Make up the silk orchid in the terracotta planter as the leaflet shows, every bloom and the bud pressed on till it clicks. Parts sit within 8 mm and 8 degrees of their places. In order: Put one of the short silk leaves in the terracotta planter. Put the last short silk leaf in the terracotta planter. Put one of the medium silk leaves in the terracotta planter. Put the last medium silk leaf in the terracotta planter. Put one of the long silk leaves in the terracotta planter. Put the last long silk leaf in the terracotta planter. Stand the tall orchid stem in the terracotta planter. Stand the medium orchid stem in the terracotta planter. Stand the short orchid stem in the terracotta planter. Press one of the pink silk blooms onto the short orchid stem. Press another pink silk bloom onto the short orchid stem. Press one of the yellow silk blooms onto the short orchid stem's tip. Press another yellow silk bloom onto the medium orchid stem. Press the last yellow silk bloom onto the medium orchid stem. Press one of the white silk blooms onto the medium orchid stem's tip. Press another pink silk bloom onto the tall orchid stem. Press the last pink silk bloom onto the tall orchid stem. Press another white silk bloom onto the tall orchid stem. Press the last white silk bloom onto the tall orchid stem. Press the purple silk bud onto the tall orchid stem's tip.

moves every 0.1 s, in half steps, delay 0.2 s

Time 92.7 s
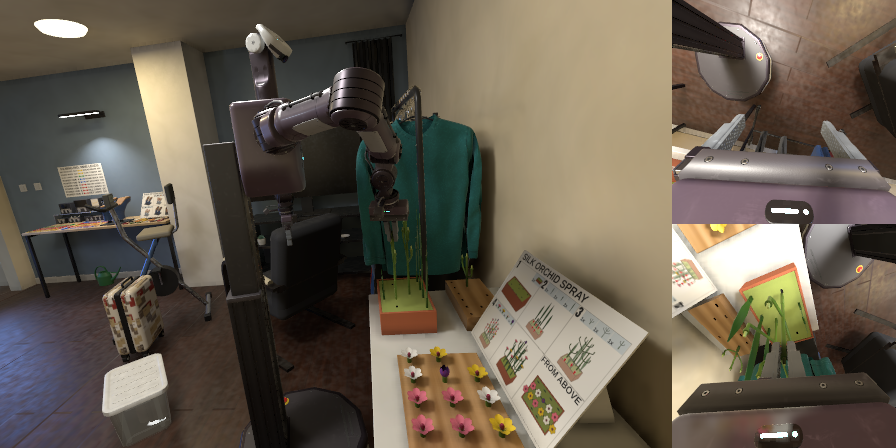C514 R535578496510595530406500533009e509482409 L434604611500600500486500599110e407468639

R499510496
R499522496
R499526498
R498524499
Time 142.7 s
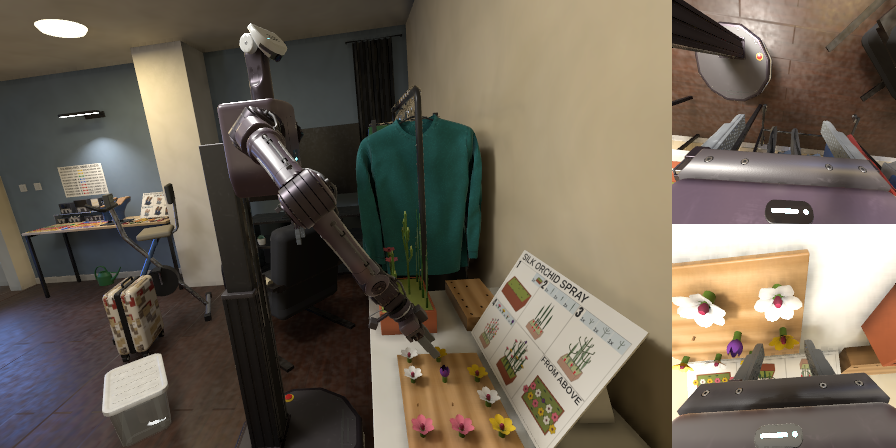C514 R552642445558582495509500600058e483526409 L447604611500600500504500600110e426468643

R508512498
R503506496
hold
hold
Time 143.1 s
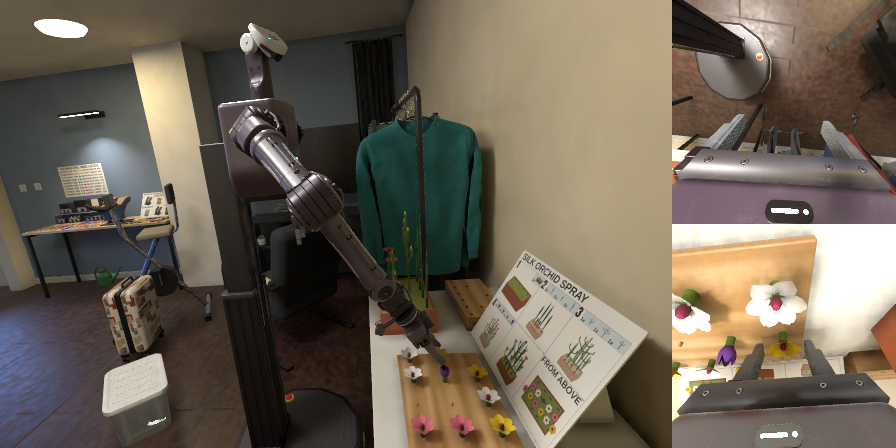C514 R555647444557582495510500600058e484528412 L448604611500600500504500600110e426468643

R498498501498500501460
R498500501498500501460
R498500501500500500460
hold
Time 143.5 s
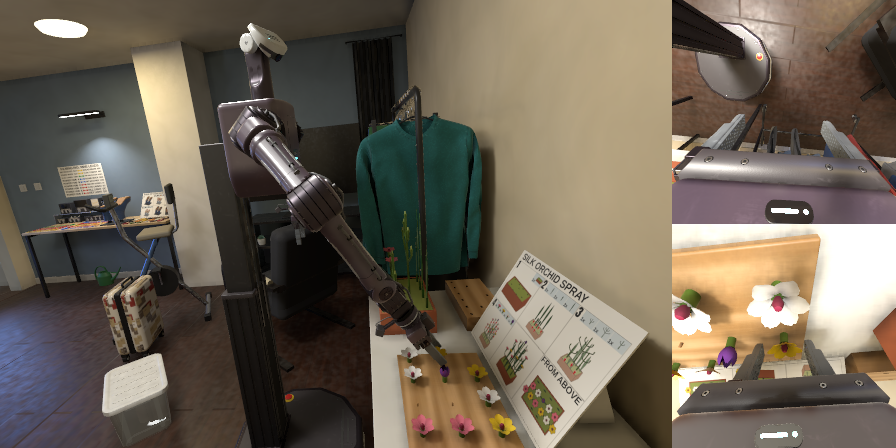C514 R555646444557582494510500600058e484528412 L447604611500600500504500600110e426468643

hold
R497498499500500500460
R499498498500500500490
R500498500500500500490
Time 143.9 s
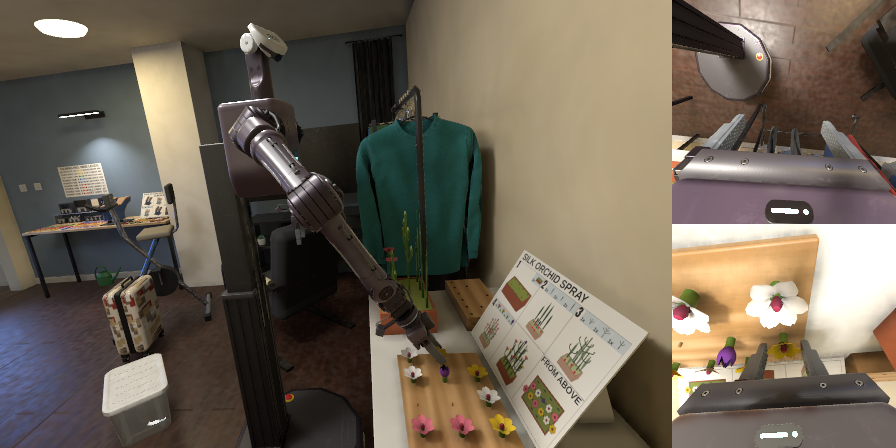C514 R555647444557582494510500600047e484528412 L447604611500600500504500600110e426468643

R498498501500500500490
hold
hold
R499500498
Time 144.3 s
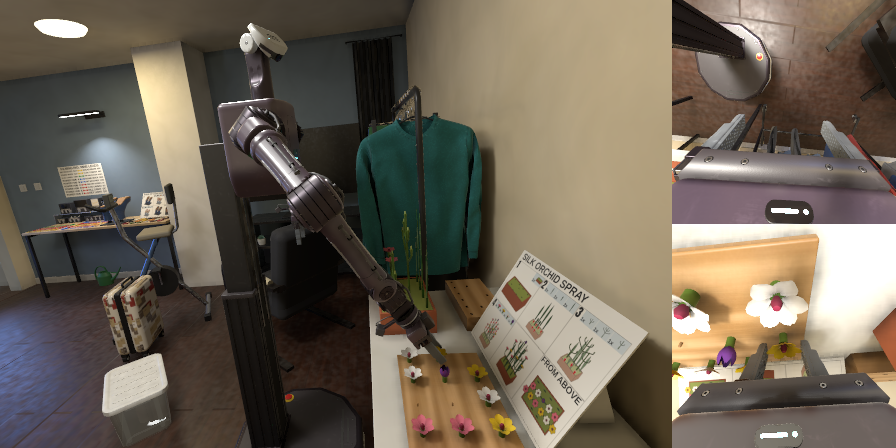C514 R555647444557582494510500600047e484528412 L447604611500600500504500600110e426468643

hold
hold
hold
R498482501
R497464504500498500500
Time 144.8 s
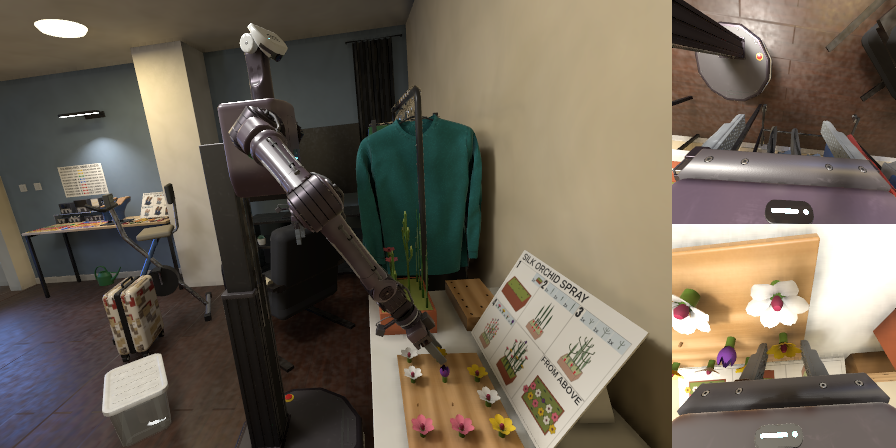C514 R555647444557582494510500600047e484528412 L447604611500600500504500600110e426468643

R493446512501494502500
R485432525502488504500
R482418536501484506500e492450466
R481408543500480509500e493446468
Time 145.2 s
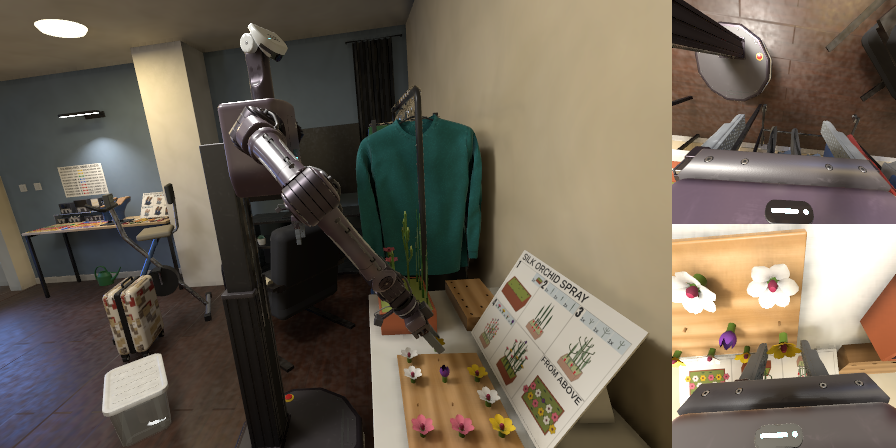C514 R553633448555583498503500600047e482522406 L447604611500600500504500600110e426468643

R482404546498478510500e491450471
R481404547500478509500e492456479
R480404550499476512500
R478406551499476512500
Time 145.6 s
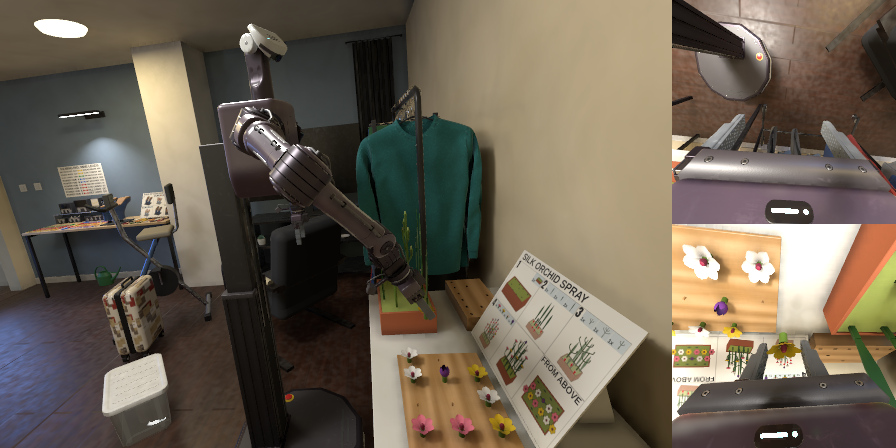C514 R549612459549587507486500599047e480510399 L447604611500600500504500600110e425468643

R471410554498478510500
R464416558496478511500
R462420563496476511500e532478511
R462424569497476508500e542478518
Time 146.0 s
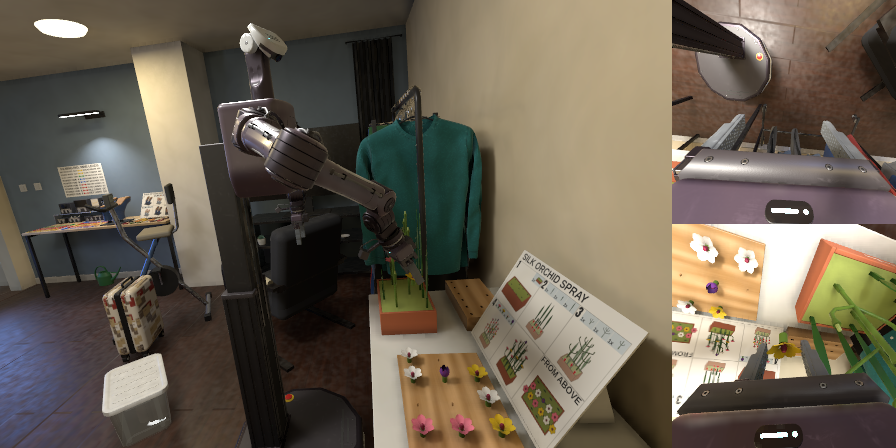C514 R543592471541590513469500595047e481504398 L447604611500600500504500600110e426468643

R464432577498474505500e551484531
R468444589498472505500
R477464600500470500500
R487482606503470496500
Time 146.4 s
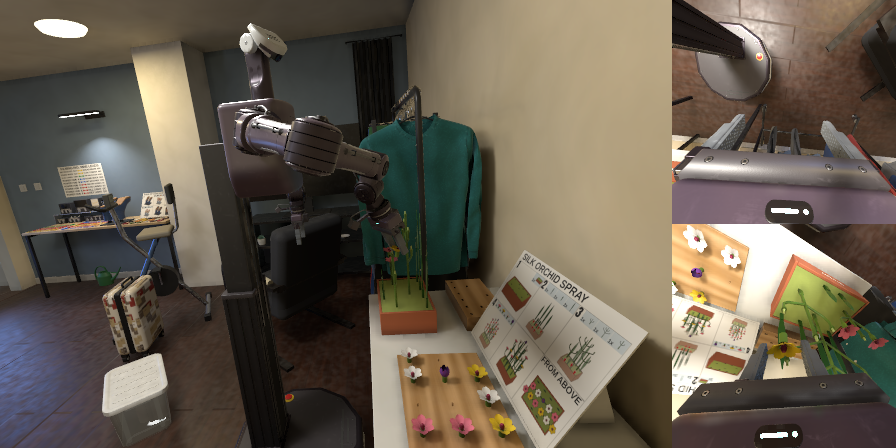C514 R536580487535592519452500588047e491500404 L447604611500600500504500600110e426468643

R494502607505470493500e556518560
R501518608509470491500e546524562
R506532604511472490500e534534557
R510540599513474489500e525538552
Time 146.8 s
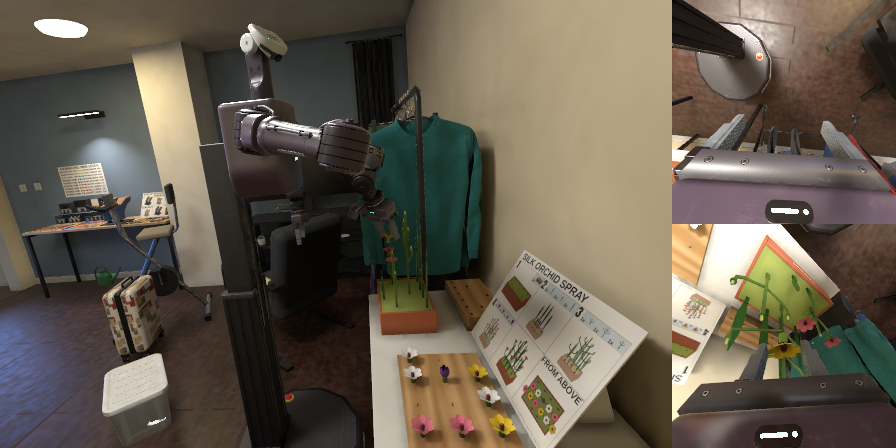C514 R535580511533590529433500574047e504504417 L448604611500600500504500600110e425468643

R511544592513476489500e519538549
R513544582513480489500e514536547
R511540564509484491500
R507534541508488494500
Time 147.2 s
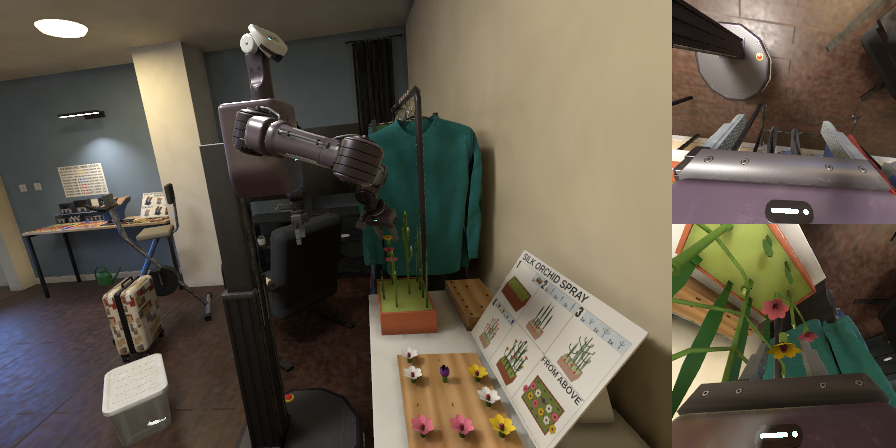C514 R538590534533584544420500560047e509512428 L447604611500600500504500600110e425468643

R503528521
R502522504
hold
R498502496
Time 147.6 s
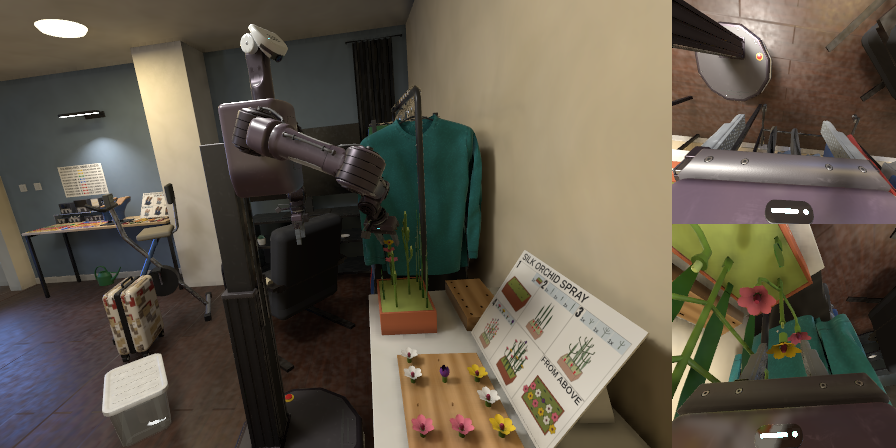C514 R539596539532582547418500557047e509517432 L447604611500600500504500600110e425468643

hold
hold
hold
hold
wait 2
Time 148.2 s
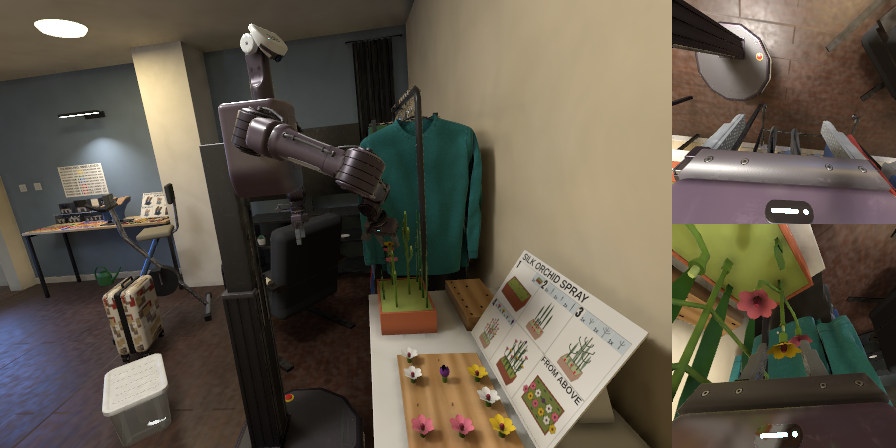C514 R539596539532582547418500557047e509517432 L447604611500600500504500600110e425468643

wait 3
R498502501
R498504501
R498504501
R497502499
R497502499
R497502499
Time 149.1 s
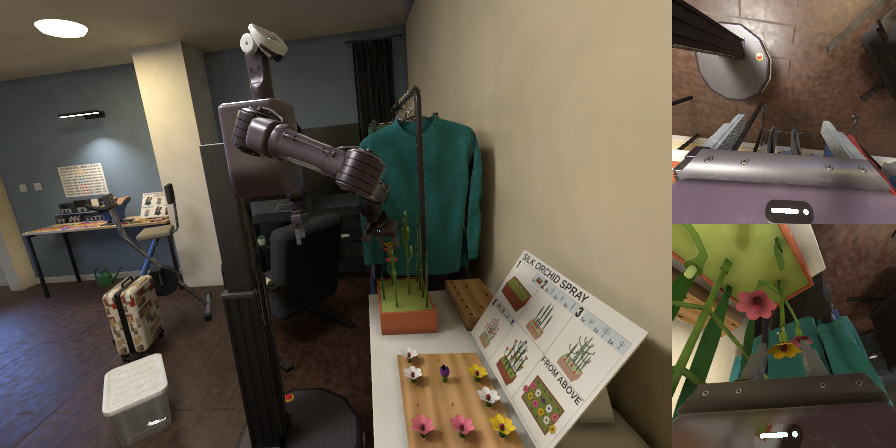C514 R539597539532582547418500557047e509518433 L447604611500600500504500600110e425468643

R497504499
R499506498
R498506496
R496504497
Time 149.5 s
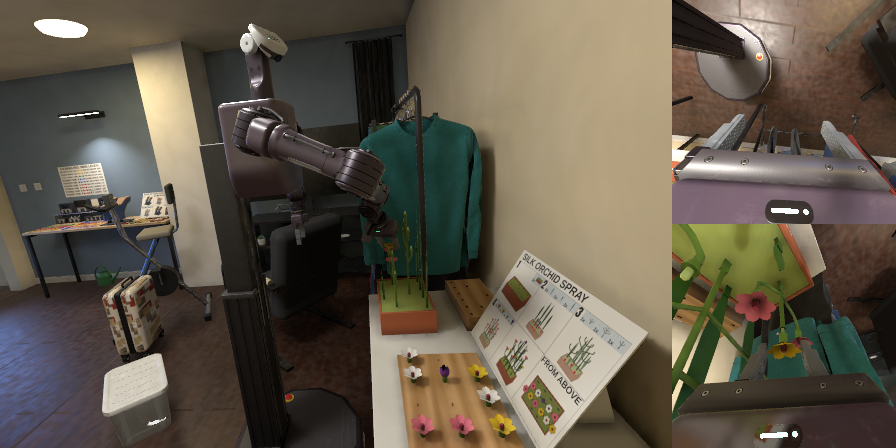C514 R540598539533582547418500557047e509518433 L447604611500600500504500600110e425468643

hold
hold
hold
R499504498
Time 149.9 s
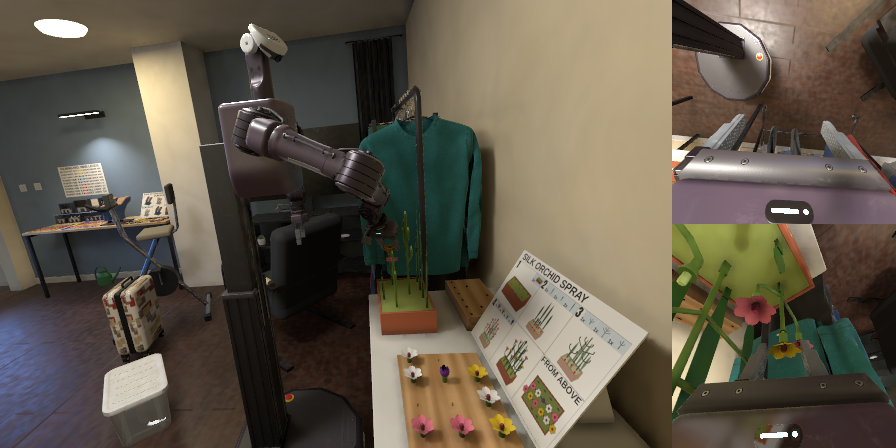C514 R539599539532582547418500557047e509518433 L447604611500600500504500600110e425468643

R498510496
R496512497
R498514496
R497518495
R497522495
